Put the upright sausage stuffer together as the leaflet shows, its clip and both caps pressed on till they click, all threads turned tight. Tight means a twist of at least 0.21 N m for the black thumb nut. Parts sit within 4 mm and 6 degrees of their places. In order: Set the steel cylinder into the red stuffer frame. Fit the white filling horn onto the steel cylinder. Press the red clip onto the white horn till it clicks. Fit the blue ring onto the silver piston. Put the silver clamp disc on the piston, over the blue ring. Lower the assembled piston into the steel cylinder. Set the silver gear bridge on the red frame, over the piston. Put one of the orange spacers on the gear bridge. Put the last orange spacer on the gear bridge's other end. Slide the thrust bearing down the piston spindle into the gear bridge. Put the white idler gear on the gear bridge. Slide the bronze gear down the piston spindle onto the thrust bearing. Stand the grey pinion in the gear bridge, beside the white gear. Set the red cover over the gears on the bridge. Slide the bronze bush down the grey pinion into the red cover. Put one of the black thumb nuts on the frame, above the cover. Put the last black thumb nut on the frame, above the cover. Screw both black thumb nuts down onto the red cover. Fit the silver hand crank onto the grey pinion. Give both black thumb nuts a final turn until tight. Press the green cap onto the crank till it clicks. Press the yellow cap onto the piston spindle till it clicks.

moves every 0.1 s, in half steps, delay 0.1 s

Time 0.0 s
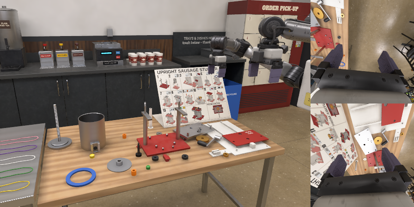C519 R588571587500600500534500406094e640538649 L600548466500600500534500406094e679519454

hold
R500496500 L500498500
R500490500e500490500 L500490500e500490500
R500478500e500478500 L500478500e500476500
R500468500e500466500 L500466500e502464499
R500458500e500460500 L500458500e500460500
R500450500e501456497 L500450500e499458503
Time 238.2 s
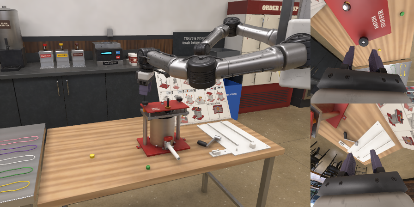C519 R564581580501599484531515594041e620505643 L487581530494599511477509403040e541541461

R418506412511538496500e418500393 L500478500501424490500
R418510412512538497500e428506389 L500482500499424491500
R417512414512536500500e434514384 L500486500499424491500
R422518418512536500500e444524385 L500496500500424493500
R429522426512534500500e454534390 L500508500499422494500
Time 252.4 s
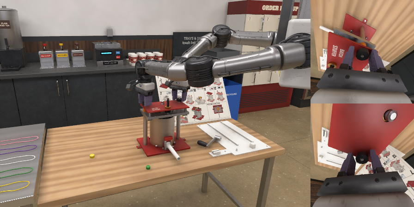C519 R532596546499600500411499545041e591518593 L487596530500600500436500577041e541542469

R500500500499408498500e502510508 L500502500498406501500
R500500500500394500500 L501500502498394501500
R500500500502390499500 L501500502500392500500
R500500500502390499500e500510504 L500502500500390500500e502502499
R500500500500392500500 L500500500500390500500
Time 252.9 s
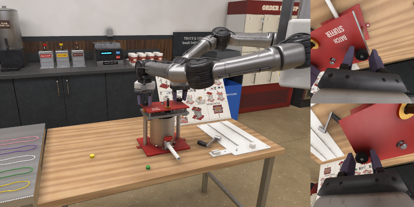C519 R532596546500600500405500469041e591520595 L487596530500600500400500510041e542544469

R500500500500392500500 L499498498500390500500
R500502500502390499500e501512502 L500500500500390500500
R500500500500390500500 L500502500500390500500
R500500500500390500500e500506504 L500500500500390500500
R501502502502390499500 L500502500500390500500
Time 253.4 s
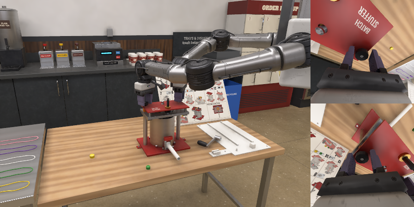C519 R532596546499600500484500401041e591524597 L487596530500600499446500416041e542546470

R499500498502390499500 L501500502500392500500e500504500
R499500498500390500500e500506500 L500500500500390500500e499498498
R500500500500390500500 L499498498500390500500
R500498500500390500500 L500498500500390500500
R500500500502390499500e499504498 L500502500498390501500
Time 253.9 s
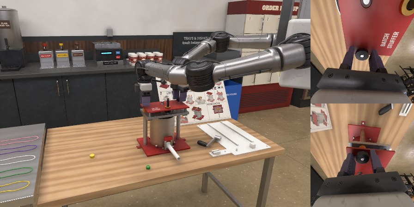C519 R532596546499600500567501426041e591525597 L487596530500600500532500405041e542546470

R500502500502390499500 L500502500498390501500
R500500500500390500500 L500500500500390500500
R500500500500392500500e503504505 L500500500500390500500
R500500500500392500500 L500500500501392502500
R498500501502408499500 L500500500501408502500
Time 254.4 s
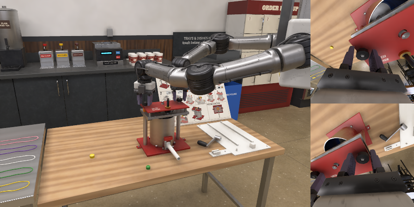C519 R532596546500600500599500516041e591527598 L487596530501600499597499476041e543549471

R500502500502432499486 L500502500500432500487
R502500499500460500500 L501500502500460500500
R500500500500484500500
hold
hold
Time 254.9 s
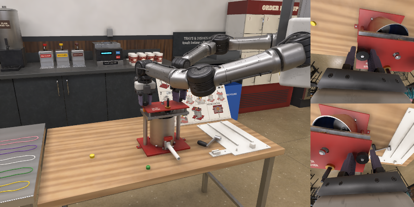C519 R532596546500600501576500565033e591528598 L487596530500600500596500529032e544551471

hold
L499500498500502500495
R500500500500518500500e501494502 L499500498500518500500
R500500500498542501500 L499500498500540500500e495494496
R500500500498570501500 L499500498500570500500
R499500498500594500500e502494499 L499500498500594500500
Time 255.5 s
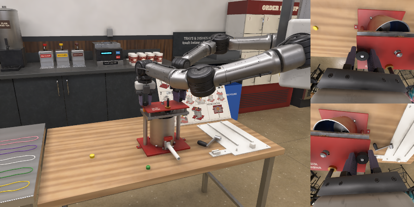C519 R532596546500600500585500553032e591528598 L487596530500600500599500516032e543551470

R499500498500606500500 L499500498500606500500
R499500498499610503500e500492500 L499500498500610500500
R497500499499610503500 L499500498500610500500
R497500499500610500500e500490496 L499500498500610500500
R497500499500610500500 L499500498500610500500
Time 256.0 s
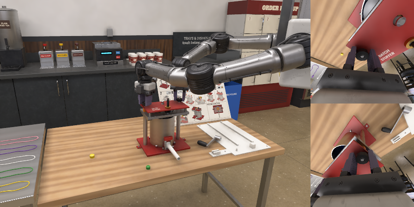C519 R532596546500600500593500464032e591526598 L487596530500600500572500430032e543548470

R497500499499610503500 L499500498500610500500e496486498
R497500499499610503500 L499500498500610500500
R496500500501610502500e500490496 L499500498500610500500
R496500500500610500500 L499500498500610500500
R496500500501610502500e499490494 L499500498500610500500
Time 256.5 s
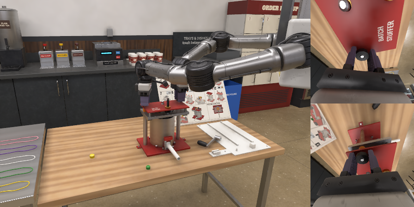C519 R532596546500600500521500402032e591524597 L487596530500600500480500402032e542546469

R496500500501610502500 L499500498500610500500
R497500502499610503500e497488495 L499500498500610500500
R497500502499610503500 L499500498500610500500
R497500502501610502500 L499500498500610500500e497490499
R497500502501610502500 L499500498500610500500
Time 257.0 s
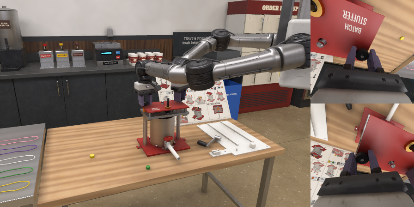C519 R532596546500600500422500437032e591521595 L487596530500600500404500474032e542544469

R497500502501610502500e500484493 L499500498499610498500
R497500502501610502500 L499500498499610498500
R497500502501610502500 L499500498500608500500e497488499
R498500504499592503500 L499500498500592500500
R499500503501570502500 L499500498500570500500
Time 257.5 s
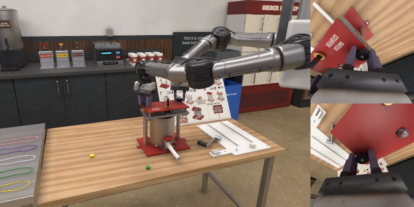C519 R532596546500600500402500522032e591519594 L487596530500600500419500559032e541543469

R499500503501540502500 L499500498500540500500
R499500503501516502500
hold
L499500498500500500500
hold
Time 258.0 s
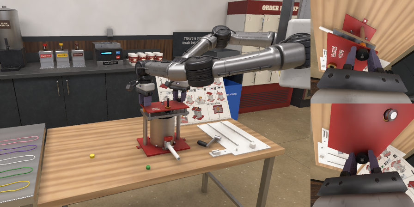C519 R532596546500600500415500553032e591518593 L487596530500600500443500582032e541542469

R499500503500500500510 L499500498500500500510
R499500503500500500509 L499500498500498500509
hold
hold
L499498503500500500500
hold
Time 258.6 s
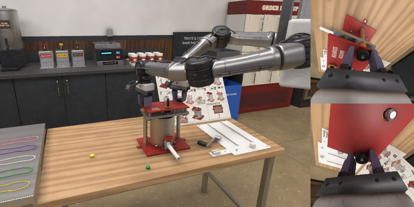C519 R532596546500600500415500553041e591518594 L487596530500600500443500582041e541542469

R499500498500498500500 L500500500500498500500
R500500500500482500500 L500500500500482500500
R500500500500460500500 L500498500500460500500
R501500502502430499500e500502500 L500498500500430500500
R501500502502406499500 L500500500500406500500
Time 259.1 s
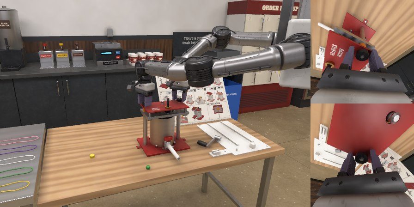C519 R532596546500600500409500541041e591519594 L487596530500600500432500574041e541542469

R500500500500392500500 L500500500500394500500
R500500500500390500500e503510510 L500500500500392500500
R500500500500390500500 L501502502500390500500e499502503
R499500498500390500500 L500500500500390500500
R500500500500390500500 L500498500500390500500
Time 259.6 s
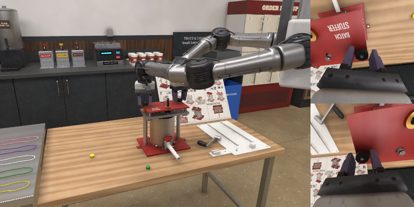C519 R532596547500600500413500451041e591521595 L487596530500600500400500490041e542544469

R500500500502390499500e500510504 L500500500500390500500
R500500500502390499500 L500502500500390500500
R500500500502390499500e499506503 L500500500500390500500
R500502500499390498500 L500502500500390500500
R500500500500390500500e501506502 L501500502500390500500e499504503
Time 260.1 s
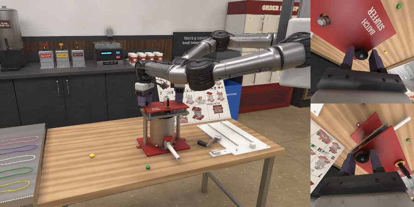C519 R532596547500600501494501400041e591524597 L487596530500600500455500411041e542546469

R500500500500390500500 L500500500500390500500
R500498500502390499500 L499498498500390500500
R500500500502392499500e501508502 L500500500500390500500
R500502500500392500500 L500500500500390500500
R500500500500390500500e501502502 L500500500500390500500e499504503
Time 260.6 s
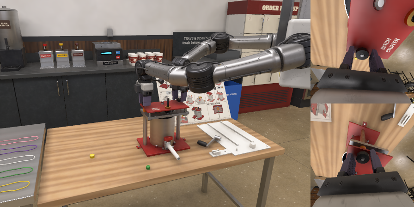C519 R532596547500600501586501449041e591527598 L487596530500600500559500419041e543548470

R500500500500390500500 L500500500500392500500
R500500500500390500500 L499500498500390500500
R500502500502392499500e499506498 L500500500500392500500
R500500500502408499500 L500502500500408500500
R500498500500430500486 L500500500500430500486
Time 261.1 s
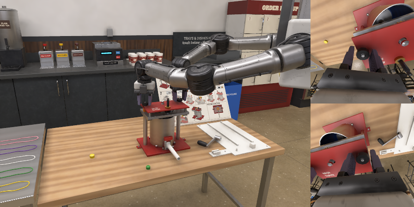C519 R532596547500600500593500535041e591528598 L487596530500600500600500496041e543550470

R500500500500460500500 L500500500500460500500
R500500500
L500500500498498501500
L500500500
L497500499500500500500
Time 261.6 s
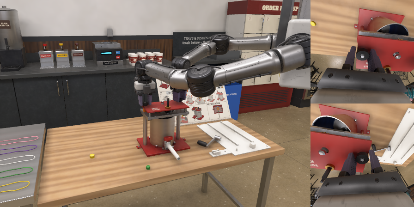C519 R532596546499600501577500564032e591528598 L487596530500600499596500529032e544551471

L497500499500502500500
R500500500500520500500e499494498 L497500499500520500500e500490496
R500500500500546500500 L497500499500544500500
R500500500500576500500 L497500499500578500500
R498500501500602500500e502494499 L497500499500604500500
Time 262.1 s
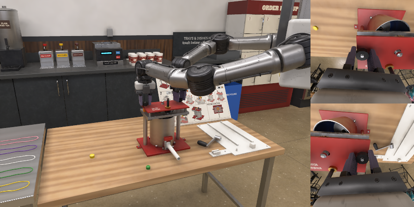C519 R532596546500600501589500546032e591528598 L487596530500600499600500508032e543550471

R498500501498616501500 L497500499500618500500
R498500501498620501500e500490500 L497500499500622500500
R498500501501620502500 L499500498500622500500
R498500501501622502500 L499500498502622499500
R498500501501622502500e497494495 L499500498500622500500
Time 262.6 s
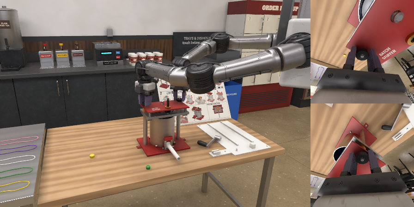C519 R532596546500600500589500455032e591526597 L487596530500600499564500423032e543548470

R497500502501620502500 L499500498500620500500e495486496
R497500502499620503500 L499500498500620500500
R497500502501622502500e498488497 L499500498500620500500
R497500502501622502500 L499500498500620500500
R497500502501622502500e499486494 L499500498500620500500
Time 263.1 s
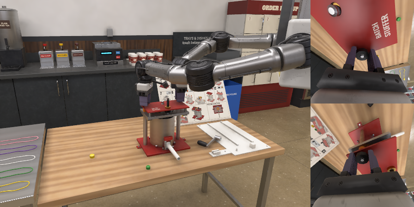C519 R532596546500600500501500400032e591524597 L487596530500600500461500408032e542546469

R497500502501620502500 L499500498499620498500
R498500504501620502500e499484494 L499500498499622498500
R498500504501622502500 L499500498500622500500
R498500504501622502500 L499500498500620500500e498488497
R498500504501622502500 L498500497500620500500
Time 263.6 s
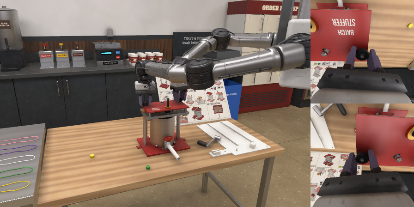C519 R532596546500600500407500464032e591521595 L487596530500600500400500504032e542544469

R498500504501618502500e498488492 L498500497500618500500
R498500504501602502500 L498500497500602500500
R498500504501578502500 L497500499500578500500
R499500505501544502500e498492497 L497500499500544500500
R500500504501516502500 L497500499498516501500
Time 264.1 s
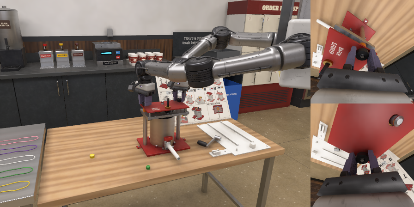C519 R532596546500600500411500545032e591519594 L488596530500600500436500577032e541543469

hold
L496500498500500500500
hold
hold
R500500500500500500500 L500500500500500500500
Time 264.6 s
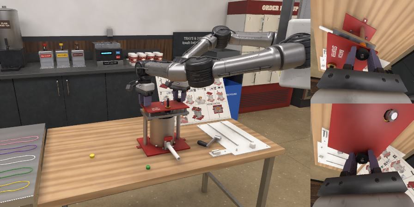C519 R532596546500600500415500552032e591518594 L488596530501600500443500582032e541543469

hold
hold
hold
R500500500500500500510 L500500500500500500510
R500500500500500500509 L500500500500500500509
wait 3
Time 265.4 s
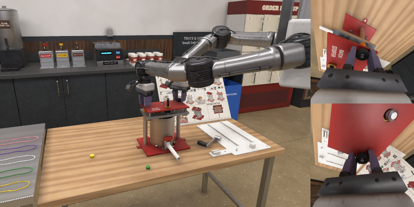C519 R532596546500600500415500552041e591518594 L488596530501600500443500582040e541543469

hold
hold
R499500503502486499500 L499500498498484501500
R500500504502464499500 L497500499498462501500
R500500504502436499500 L497500499499436503500
R499502503500410500500e501508506 L500500500501410502500
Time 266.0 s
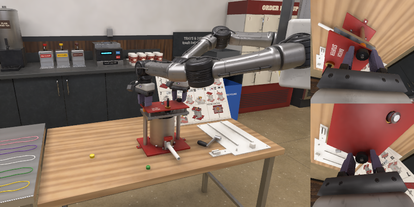C519 R532596546500600500409500542041e591519594 L487596530500600500433500574041e541543469

R500500500500394500500 L500500500500396500500
R499500498500390500500 L500500500500390500500
R500500500502392499500e500510504 L500500500500390500500e500502500
R500500500502390499500 L500500500500390500500
R500500500500390500500 L499500498500390500500
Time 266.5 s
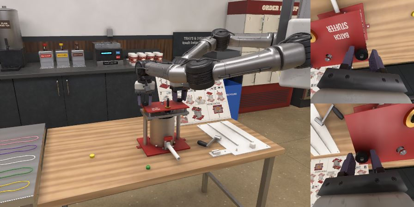C519 R532597547500600501411500454041e591522595 L487596530500600499400500493041e542544469

R500500500499390498500e501510506 L501500502501390502500
R501500502501390497500 L501500502501392502500
R499500498502390499500e500506500 L500500500500392500500
R500502500500392500500 L499500498500390500500e501508502
R500500500499392498500 L500500500500390500500
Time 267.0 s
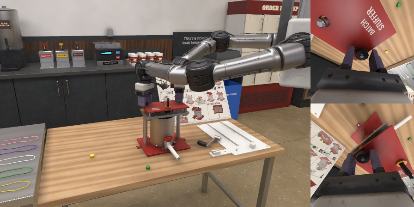C519 R532597547500600501491501400041e591524597 L487596530500600499452499412041e542546470

R500500500499390498500e502504503 L500498500501390502500
R500500500500390500500 L500502500501390502500
R500500500502390499500 L500502500500390500500
R500502500502390499500 L500500500502390499500e499506503
R500500500500390500500e497504499 L500498500501390502500
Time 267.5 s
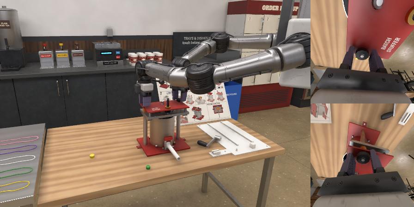C519 R532596547500600501579500439041e591526597 L487596530500600499548500412041e543549470

R500498500500390500500 L499500498501390502500
R500498500500390500500 L500500500500390500500e504506502
R500500500501392497500 L501500502500392500500
R500502500501404497500 L500500500500404500500
R500502500500426500487e501500502 L502502499500426500486
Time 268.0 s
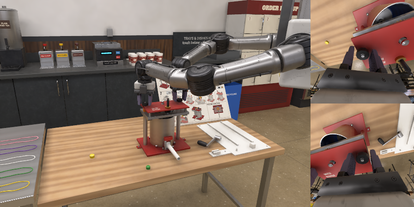C519 R532596547500600501594500533041e591528598 L487596530500600499600500493041e543550471

R502500499500454500500 L500500500500454500500
R500498500500480500500 L499500503500480500500
L500500500
R498500501
hold
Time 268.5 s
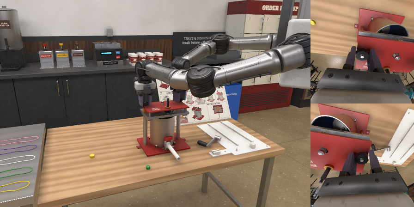C519 R532597546500600501576500565033e591528598 L487596530500600499595500530032e544552471

hold
R499500503500514500495 L497500499501514502500
R499500503500536500500 L497500499501536502500
R499500503500564500500 L497500499500566500500
R499500503501592502500e500494500 L498500497498592501500e496486493
